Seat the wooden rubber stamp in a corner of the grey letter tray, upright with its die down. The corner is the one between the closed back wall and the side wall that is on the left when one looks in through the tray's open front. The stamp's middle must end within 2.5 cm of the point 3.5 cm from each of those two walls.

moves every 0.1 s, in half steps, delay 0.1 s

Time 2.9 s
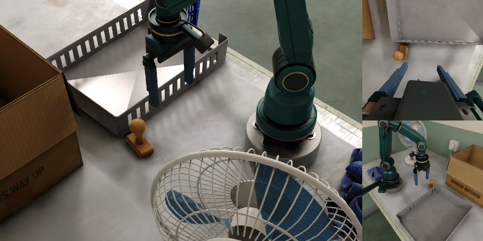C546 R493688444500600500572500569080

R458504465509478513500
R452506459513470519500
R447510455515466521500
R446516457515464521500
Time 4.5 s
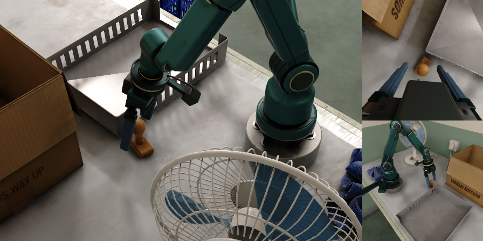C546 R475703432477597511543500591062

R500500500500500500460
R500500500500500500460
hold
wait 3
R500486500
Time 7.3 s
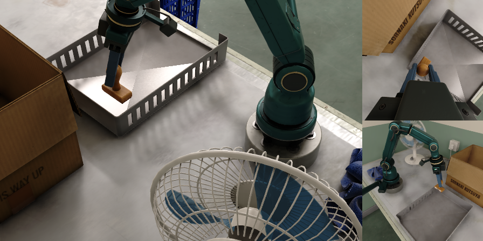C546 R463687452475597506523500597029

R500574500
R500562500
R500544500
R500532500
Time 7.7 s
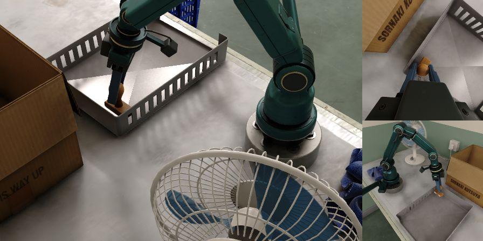C546 R463699452475597506523500597029

R500518500
hold
hold
hold
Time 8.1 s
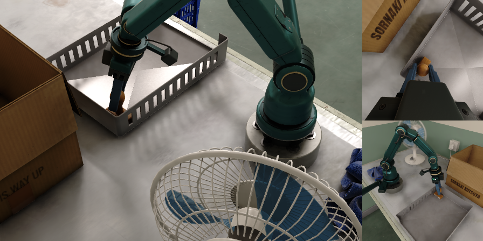C546 R463702452475597506523500597029

R500500500500500500514
hold
hold
hold
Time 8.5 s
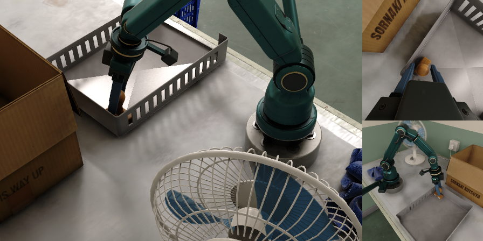C546 R463702452475597506523500597043

R502492499
R507474498
R511448499
R515420500
R515400506
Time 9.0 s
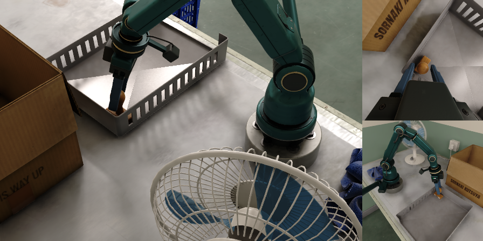C546 R464697452475597506523500597043

R512392514
R507402525500500500537
R503426532
R502454530
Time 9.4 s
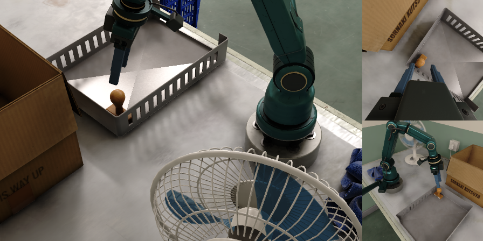C546 R466679455474597506523500597058

R501478519
hold
hold
hold
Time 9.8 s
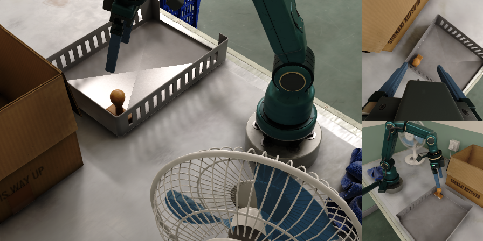C546 R466675458475597506523500597080

hold
hold
hold
hold
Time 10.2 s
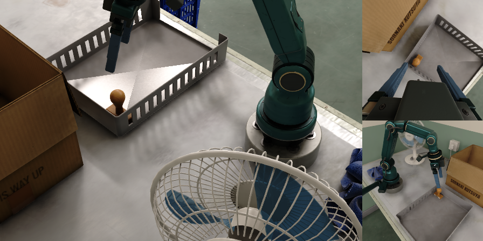C546 R466675458475597506523500597080

hold
hold
hold
hold
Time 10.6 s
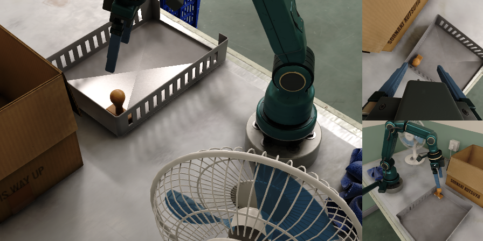C546 R466675458475597506523500597080

done
